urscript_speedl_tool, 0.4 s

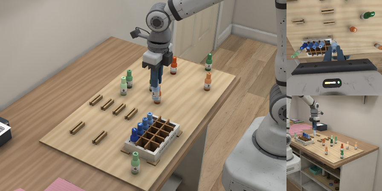R 64 726 1111, 0 100 0, 51 0 86, 16. Camera 894, 2 58 82, 100 -3 0

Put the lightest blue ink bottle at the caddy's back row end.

speedl(in_tool([-0.039, -0.082, 0.081, 0.00, 0.00, 0.00]), a=5)
rq_move(255)
